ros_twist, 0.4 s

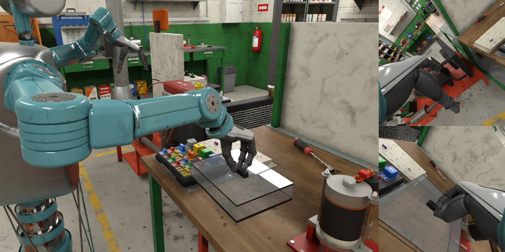R 484 -469 130, 10 0 -100, 100 1 10, 8, tips 16 35 124, 24 58 125, 6 57 125. L 442 186 288, 0 0 -100, -100 0 0, 96, tips 15 12 123, 21 -106 124, 4 -106 125. Base. Camera 72 -958 480, 45 82 -36, 87 -49 -2

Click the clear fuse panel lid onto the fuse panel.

right_twist: {linear: {x: 0.001, y: 0.212, z: 0.054}, angular: {x: 0.00, y: 0.00, z: 0.00}}
right_gripper: {position: 0.000}
right_thumb: {thumb_x: -0.006, thumb_y: -0.033, thumb_z: 0.015}
right_index: {index_x: 0.002, index_y: 0.015, index_z: 0.009}
right_middle: {middle_x: 0.001, middle_y: 0.014, middle_z: 0.009}
left_twist: {linear: {x: 0.000, y: 0.000, z: 0.000}, angular: {x: 0.00, y: 0.00, z: 0.00}}
left_gripper: {position: 0.096}
left_thumb: {thumb_x: 0.000, thumb_y: 0.000, thumb_z: 0.000}
left_index: {index_x: 0.000, index_y: 0.000, index_z: 0.000}
left_middle: {middle_x: 0.000, middle_y: 0.000, middle_z: 0.000}
cmd_vel: {linear: {x: 0.000, y: 0.000}, angular: {z: 0.000}}
